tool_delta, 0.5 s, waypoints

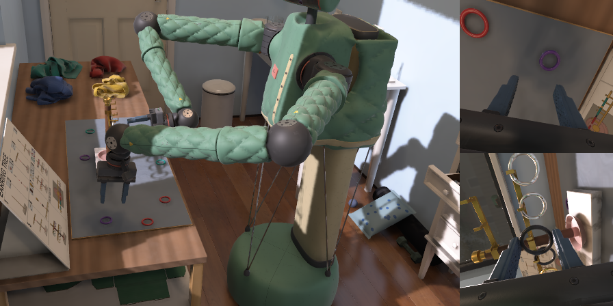R -292 850 1668, -96 11 -27, 10 99 4, 47. L -285 904 1288, -13 99 -3, -95 -13 -29, 52. Base. Camera 973, 4 49 87, 100 -8 0

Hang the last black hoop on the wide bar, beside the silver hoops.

R482495526512500500490 L529527506515500500500 B500500500
